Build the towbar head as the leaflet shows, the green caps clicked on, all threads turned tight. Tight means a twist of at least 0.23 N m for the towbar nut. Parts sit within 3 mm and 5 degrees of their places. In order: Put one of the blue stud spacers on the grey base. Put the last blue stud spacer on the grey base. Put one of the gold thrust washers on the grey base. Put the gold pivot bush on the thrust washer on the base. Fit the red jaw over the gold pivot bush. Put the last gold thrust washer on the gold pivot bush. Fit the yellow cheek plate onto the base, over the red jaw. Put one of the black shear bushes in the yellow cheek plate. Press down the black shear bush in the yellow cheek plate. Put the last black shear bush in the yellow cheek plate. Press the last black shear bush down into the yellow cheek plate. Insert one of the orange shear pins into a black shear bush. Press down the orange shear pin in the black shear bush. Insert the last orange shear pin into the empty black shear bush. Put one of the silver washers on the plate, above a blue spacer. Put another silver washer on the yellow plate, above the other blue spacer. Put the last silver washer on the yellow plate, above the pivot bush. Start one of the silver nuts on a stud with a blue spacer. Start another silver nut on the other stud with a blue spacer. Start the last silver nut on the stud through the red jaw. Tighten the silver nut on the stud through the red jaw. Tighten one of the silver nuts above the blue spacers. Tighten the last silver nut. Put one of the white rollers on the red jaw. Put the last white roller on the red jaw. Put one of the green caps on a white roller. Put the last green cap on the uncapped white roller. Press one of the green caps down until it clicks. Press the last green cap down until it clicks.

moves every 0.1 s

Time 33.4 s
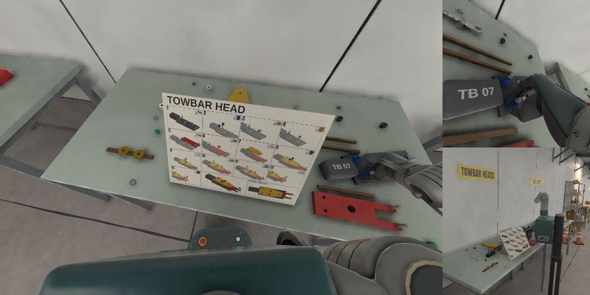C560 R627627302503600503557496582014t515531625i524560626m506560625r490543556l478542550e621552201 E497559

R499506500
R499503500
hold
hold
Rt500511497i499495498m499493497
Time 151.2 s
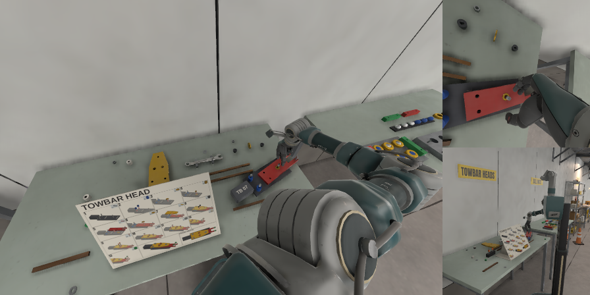C551 R579665369501590457512542590052t515513624i524581625m506581625r490541566l478539559e606583294 E455550

Re502471516
R500499499e500473517
Re499474515
Re497476516
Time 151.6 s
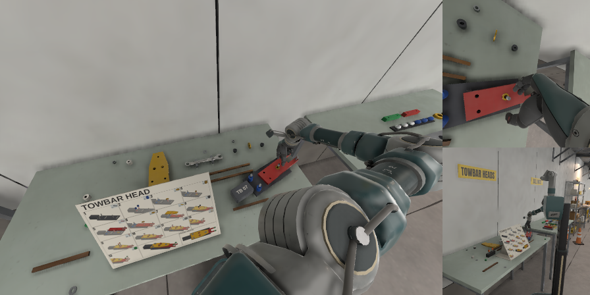C551 R579665369501590457512542590052t515513624i524581625m506581625r490541566l478539559e607571300 E455550

Re496476515
Re495480514
R499498499e494482515
Re494483513
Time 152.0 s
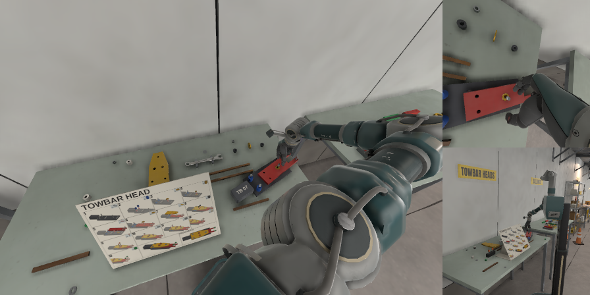C551 R579664369501590457512542590052t515513624i524581625m506581625r490541566l478539559e605562305 E455550

Re494485512
Re493486514
R500500499e493488513
hold
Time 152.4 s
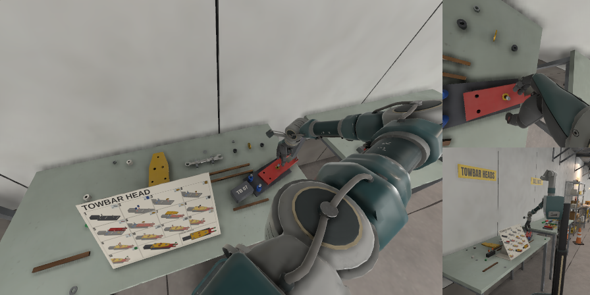C551 R579665369501590457512542590052t515513624i524581625m506581625r490541566l478539559e603557309 E455550

hold
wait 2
R499498499
hold
R499499499500499499500
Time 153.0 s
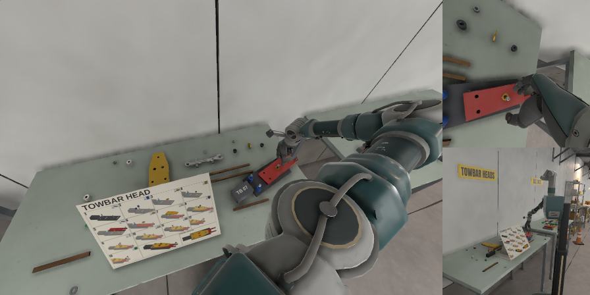C551 R579665369501590457512542590052t515513624i524581625m506581625r490541566l478539559e603556310 E455550

hold
R499499499500500500500
hold
hold
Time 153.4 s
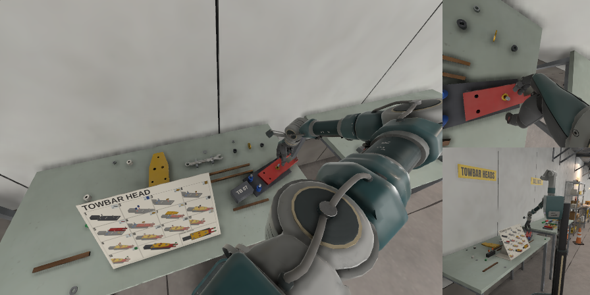C551 R579665369502590457512542590052t515513624i524581625m506581625r490541566l478539559e603556310 E455550

hold
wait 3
R495491504503498500500e470458532
R490484511505495500500e460445544
R477495522509490501500e461464543
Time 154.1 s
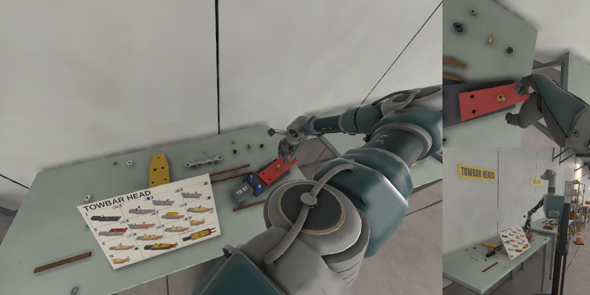C551 R581663371503591460512540591052t515513624i524581625m506581625r490541566l478539559e601550312 E455550

R462505535512486502500
R452508545515482504500
R446518549517480505500
R450523548517481505500
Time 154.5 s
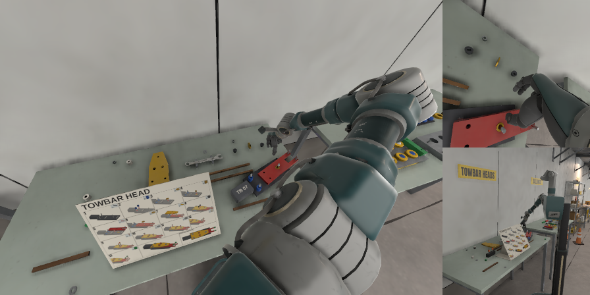C551 R567665388505597478492523597052t515513624i524581625m506581625r490541566l478539559e593549322 E455550

R465520539514486504500
R476512535513489504500
R478511530511489504500
R481509526509491504500
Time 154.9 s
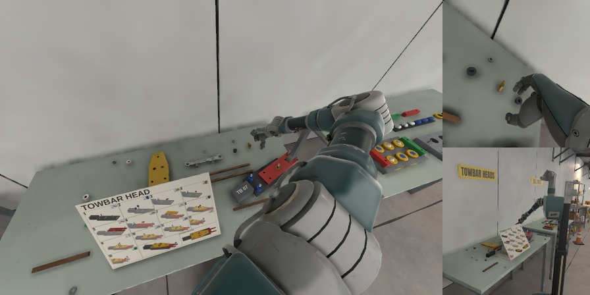C551 R556671403502600494475506597052t515513624i524581625m506581625r490541566l478539559e588563326 E455550

R485507519508493503500
R491504510505496502500
hold
hold
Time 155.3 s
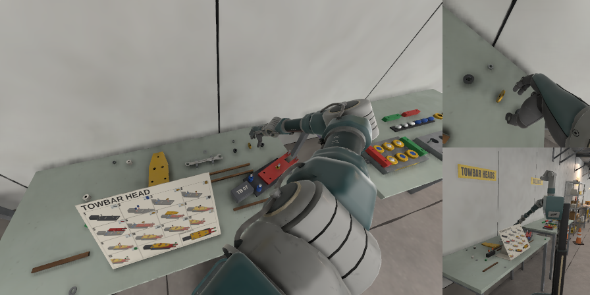C551 R554673407500600500471500596052t515513624i524581625m506581625r490541566l478539559e586569327 E455550

hold
hold
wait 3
R498499495
R498498494
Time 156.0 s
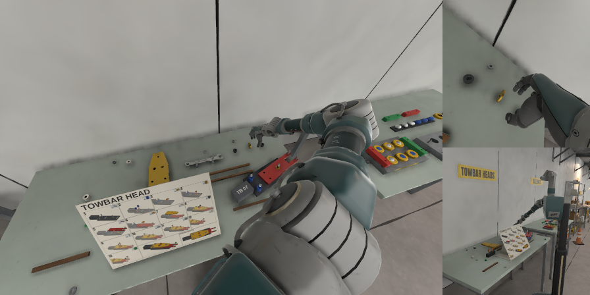C551 R554673407500600500471500596052t515513624i524581625m506581625r490541566l478539559e586569327 E455550

R499498495
hold
hold
R498500496
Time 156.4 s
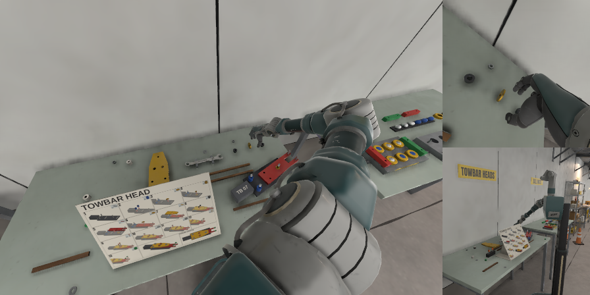C551 R554672407500600500471500596052t515513624i524581625m506581625r490541566l478539559e586568327 E455550

R497506496
R496512495
R497515495
R498512496
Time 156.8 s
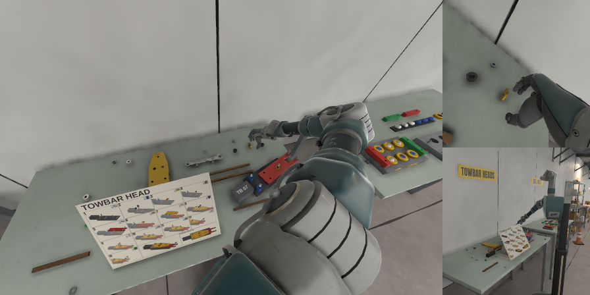C551 R553677406500600500471500596052t515513624i524581625m506581625r490541566l478539559e585572327 E455550

R497508496
R496503496
R495500495
R495499495
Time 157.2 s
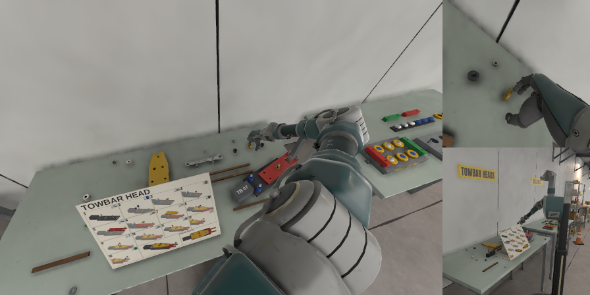C551 R552679406500600500471500596052t515513624i524581625m506581625r490541566l478539559e584574327 E455550

R494499495
R494499495
R494499495
R494496495
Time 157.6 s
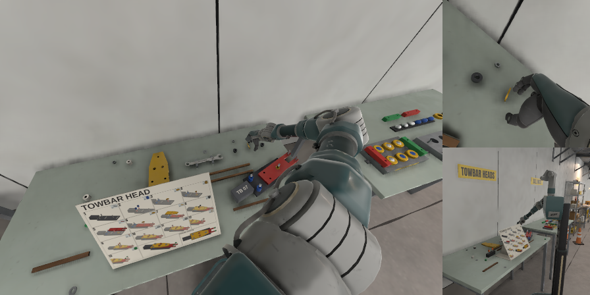C551 R550679406500600500471500596052t515513624i524581625m506581625r490541566l478539559e584574327 E455550

R489485496
R484474498
R480472500
R480479500
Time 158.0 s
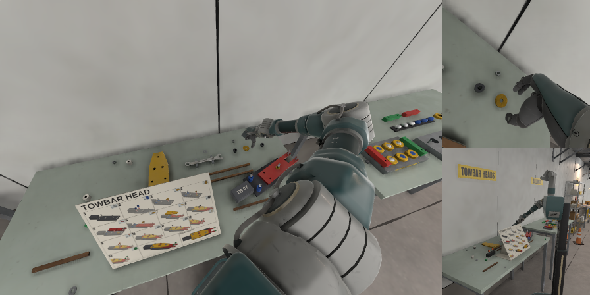C551 R544671406500600500471500596052t515513624i524581625m506581625r490541566l478539559e585570328 E455550

R487488500
R495495499
R499499497
hold
